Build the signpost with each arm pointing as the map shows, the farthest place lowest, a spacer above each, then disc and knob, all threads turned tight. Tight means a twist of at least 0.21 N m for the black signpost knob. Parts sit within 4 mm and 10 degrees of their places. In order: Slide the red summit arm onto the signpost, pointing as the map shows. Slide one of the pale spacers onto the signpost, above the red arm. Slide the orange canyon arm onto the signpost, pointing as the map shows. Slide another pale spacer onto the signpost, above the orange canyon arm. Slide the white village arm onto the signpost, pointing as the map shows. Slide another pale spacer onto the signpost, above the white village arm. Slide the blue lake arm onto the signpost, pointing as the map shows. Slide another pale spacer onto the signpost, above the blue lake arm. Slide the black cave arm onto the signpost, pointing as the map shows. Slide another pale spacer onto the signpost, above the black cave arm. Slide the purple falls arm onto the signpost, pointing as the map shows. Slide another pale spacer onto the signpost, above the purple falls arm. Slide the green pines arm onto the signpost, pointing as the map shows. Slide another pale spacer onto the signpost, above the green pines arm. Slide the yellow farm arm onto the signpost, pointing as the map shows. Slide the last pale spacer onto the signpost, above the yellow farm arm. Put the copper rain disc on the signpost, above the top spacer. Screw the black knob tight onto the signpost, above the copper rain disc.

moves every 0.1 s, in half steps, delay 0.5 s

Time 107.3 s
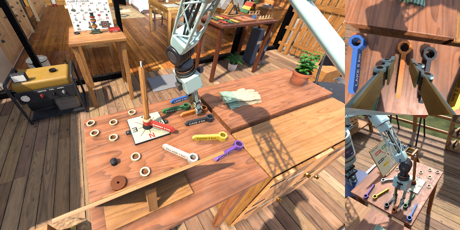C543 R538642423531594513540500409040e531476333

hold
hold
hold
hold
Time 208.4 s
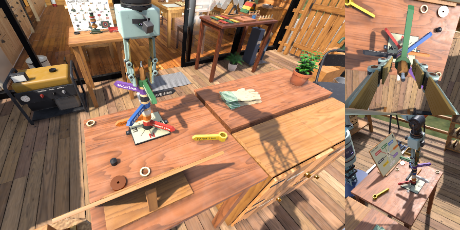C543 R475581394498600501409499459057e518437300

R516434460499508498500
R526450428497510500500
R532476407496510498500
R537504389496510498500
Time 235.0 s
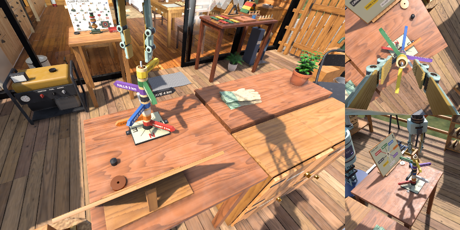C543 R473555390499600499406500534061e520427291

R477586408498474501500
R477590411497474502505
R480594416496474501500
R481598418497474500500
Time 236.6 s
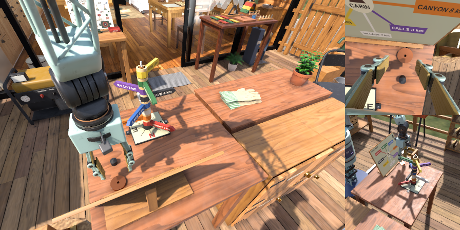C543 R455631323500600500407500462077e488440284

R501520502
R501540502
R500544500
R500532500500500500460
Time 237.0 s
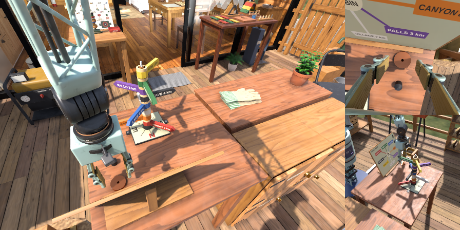C543 R455636321500600500409500459077e485443285

R500518500500500500460
R500508500500500500460
R500500497500500500460
R500500500500500500460
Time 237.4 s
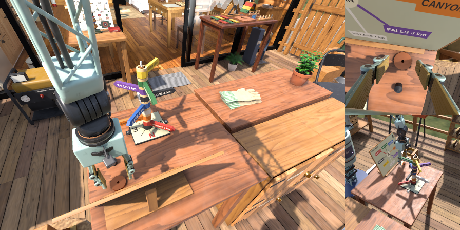C543 R455642321500600500409500459077e482448289

R500500500500500500490
R500500500501500502490
R500500500501500502490
hold
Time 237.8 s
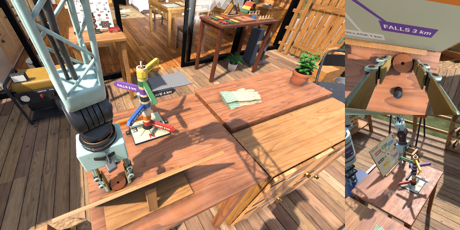C543 R455645321500600500409500459058e481450290

hold
hold
R500480500
R500458500
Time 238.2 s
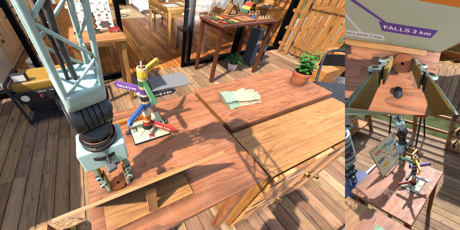C543 R455645321500600500409500459054e482450290

R501438502
R503428508
R509408523
R513390540
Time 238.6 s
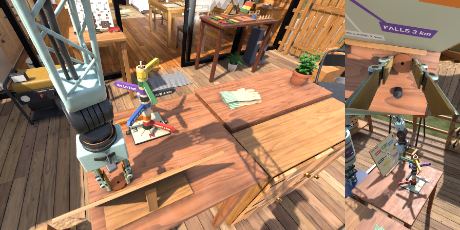C543 R455645321500600500409500459054e482449289

R519386555496500498500
R523386567
R524390576
R526392579
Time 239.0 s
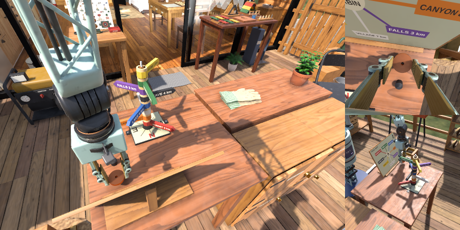C543 R455631322499600501409500459054e490437283

R526394582
R527396584
R525396588
R523398589
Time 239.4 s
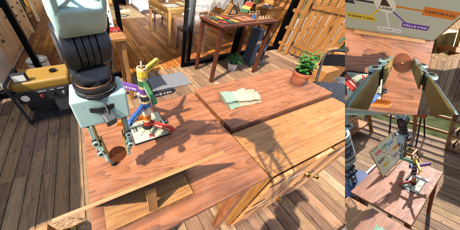C543 R460605335499600499409499459054e504425278

R523398589
R523400592
R522406594
R520414598
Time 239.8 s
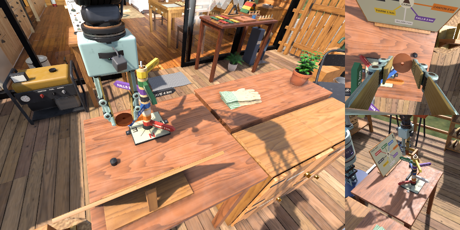C543 R466582352499600499409499459054e514420277

R515440595
R511472585504500499500
R506502564
R503518539
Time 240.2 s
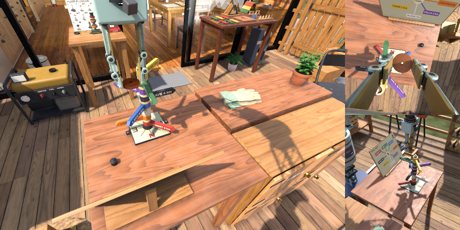C543 R471560371500600498409499459054e520420281

R501518522
hold
hold
hold
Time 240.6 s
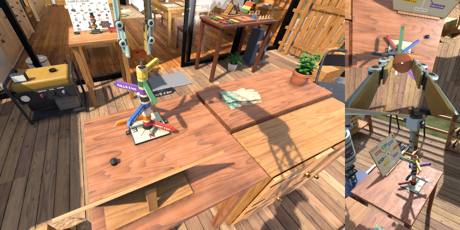C543 R474548390500600498409499459054e521427291

R500514500
R500526500
R500530500499500498500
R499522498
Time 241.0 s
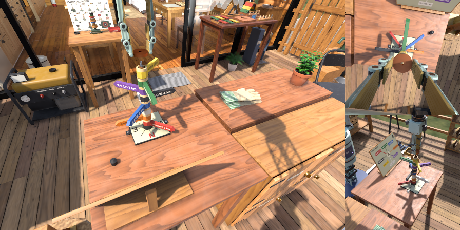C543 R475551394500600500409500459054e521428292

R499516498
R500514500
R501516502
R501518502
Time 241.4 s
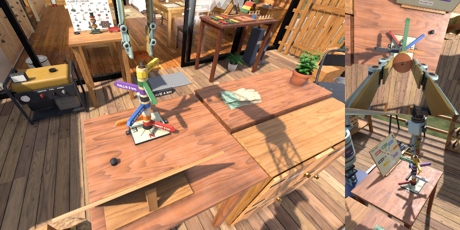C543 R475555394500600500409500459054e520430293

R500520500
R499518498500500500516
R500512500
hold
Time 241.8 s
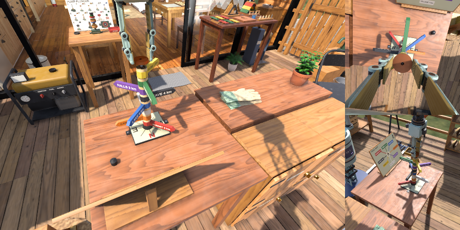C543 R474559394501600500409501459054e519431294

hold
hold
hold
R499480498
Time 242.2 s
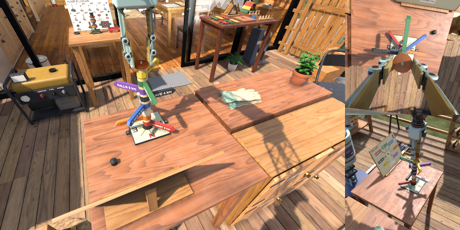C543 R474563394501600500409500459061e519432295

R499460498500498500500
R499444496500494500500
R494446492500490500495
R478458469501480502500
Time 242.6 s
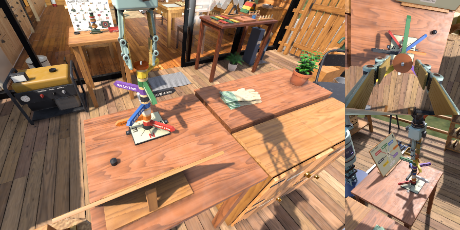C543 R475563394501600500409500459071e519432295

R461478444501468502490
R446512423503460500500
R439542409501456502495
R440568408501452502500
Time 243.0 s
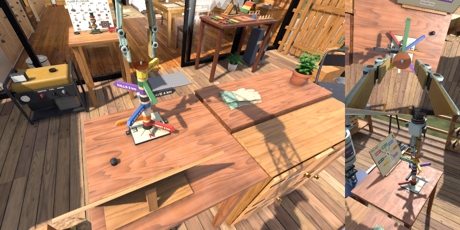C543 R474552393500600500411500455069e520428292

R449584416500452503497
R456602426498452501500
R464612438497452500500
R470618443496454501500
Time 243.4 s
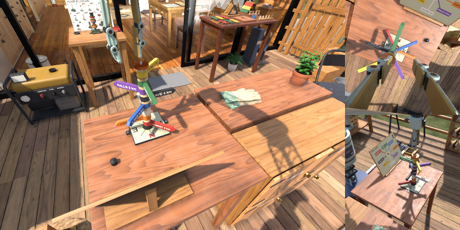C543 R463554377499600502427501432054e516422281

R474620450496456501497
R481622455498456501500
R484626460500456500500
R488626462500458500500
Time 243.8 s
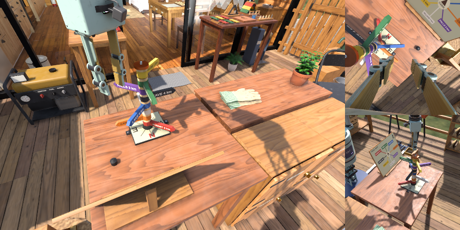C543 R453575361499600502457501410051e508424279

R488624465500462500500
R491612470500468500500
R494592475500474500500
R496564481501482502500
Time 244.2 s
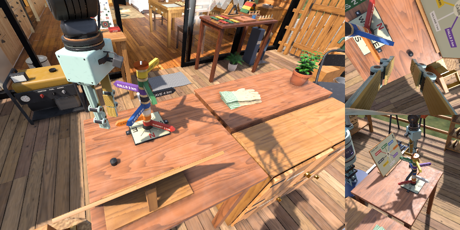C543 R448602351500600500490500401048e497434284

R495542486501488502500
R498520494
hold
hold
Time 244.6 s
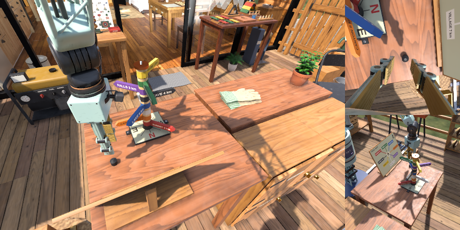C543 R446625345501600500513499401048e489444290

R500498500
R500502500
R500514500
R500530500
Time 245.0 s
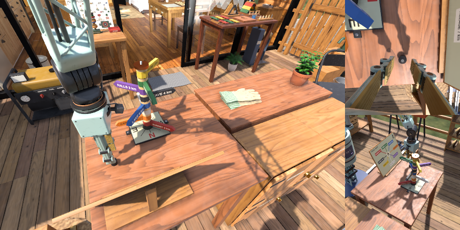C543 R445633343501600500521500402048e485449292

R500542500498498501500
R500546500
R500538500
R499524498501500502460
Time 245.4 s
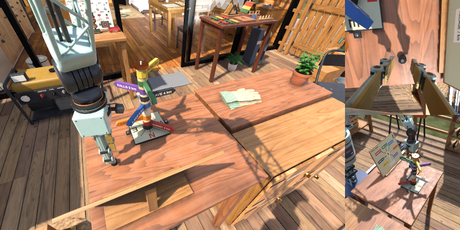C543 R445633343500600500521500402048e485449292

R500512500503500500460
R500504500502500499460
R500502500500500500461
hold
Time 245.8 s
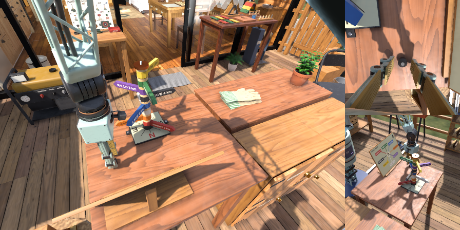C543 R445643343500600499521499402048e482456297

hold
hold
hold
hold
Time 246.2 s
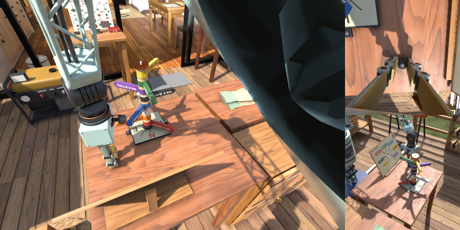C543 R445645343500600500522500402027e482458297

R500480500
R500460500
R502442499500494500500
R501436502500486500500
R503416508499472498500
R508398514499458498500
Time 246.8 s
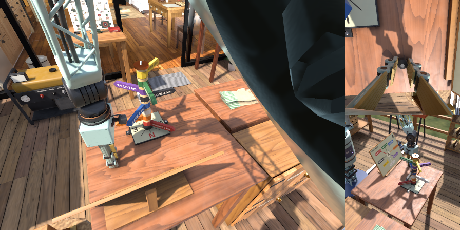C543 R445645343500600500522500402026e482457297

R514386524499450498500
R519378533499446498500
R525380543499446498500
R528382551499448498500
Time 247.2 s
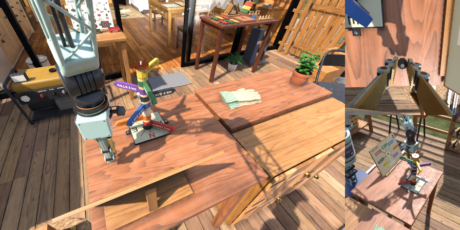C543 R445633343499600501526501404026e486449293

R532384556499450498500
R532388560499450498500
R535390564500452497500
R537392570502454499500
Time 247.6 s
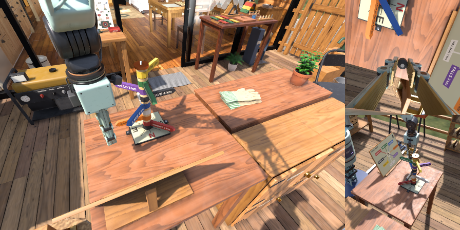C543 R448609347500600501559501419026e495435285

R538396571500454500500
R541402576499454498500
R543408579499454498500
R545418581502454499500
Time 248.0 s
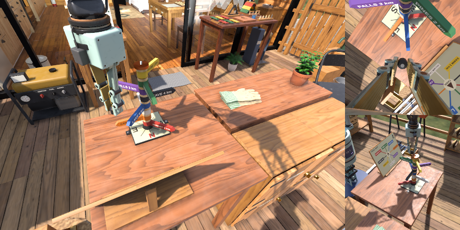C543 R456581361500600500588500452026e509425281

R541446579502458499500
R534476569502464499500
R524506552502474499500
R516516530503484498500
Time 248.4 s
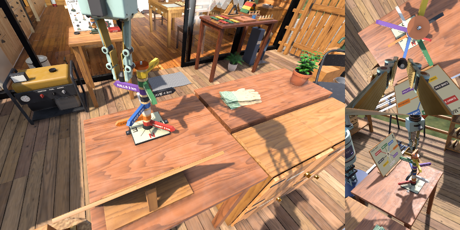C543 R464561374500600499598500481026e515423282

R508514514504492499500
hold
hold
hold
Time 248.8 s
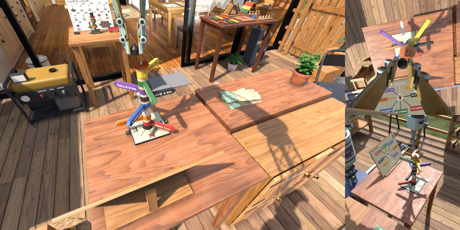C543 R472548390500600498599501512026e520426289

R500512500
R500524500
R498528501
R500522500
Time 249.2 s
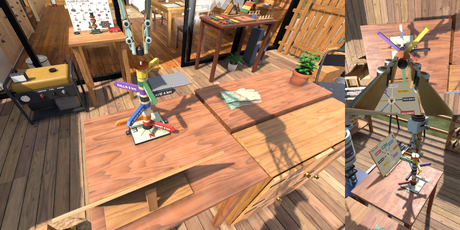C543 R475550394500600500598500520026e521428292

R500518500
R500516500
R500512500
R500510500500502500500
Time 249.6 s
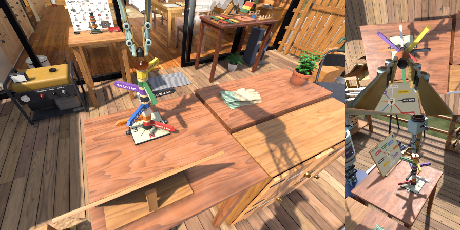C543 R475554394500600500598500520026e520429293

R500506500500508500500
R500504500500520500500
R500504500500546500500
R500504500500568500500
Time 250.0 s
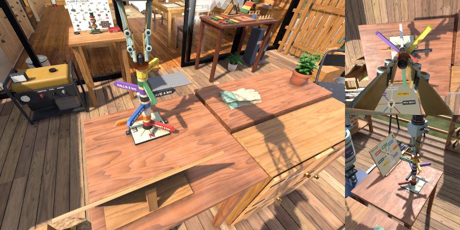C543 R474557394500600500598500520026e520430294

R500504500500578500500
R500504500500582500500
R500504500500582500500
R500504500500582500500
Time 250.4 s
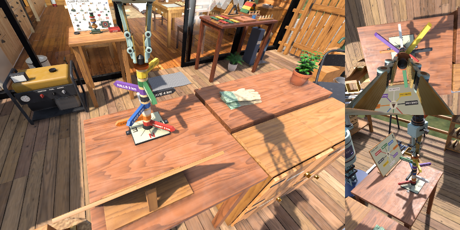C543 R474558394500600500599500513026e520430294

R500504500500582500500
R500504500500582500500
R500504500500582500500
R500504500500582500500
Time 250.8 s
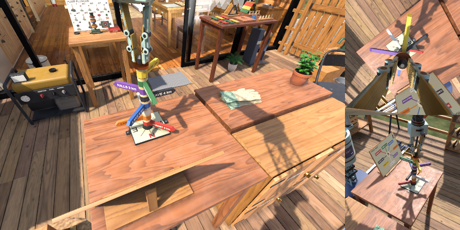C543 R474558394500600500587500451026e520430294

R500504500500582500500
R500504500500582500500
R500504500500582500500
R500504500500582500500
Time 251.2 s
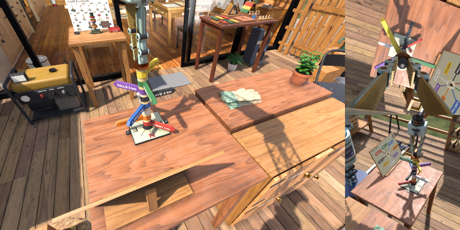C543 R474558394500600500550500413026e520430294

R500504500500582500500
R500504500500582500500
R500504500500582500500
R500504500500582500500
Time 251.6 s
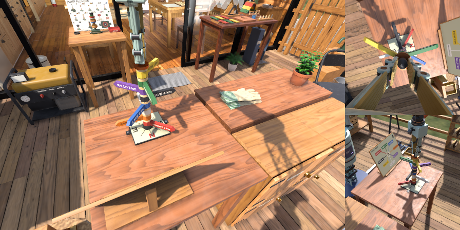C543 R474558394500600500491500400026e520430294

R500504500500582500500
R500504500500582500500
R500504500500582500500
R500504500500582500500
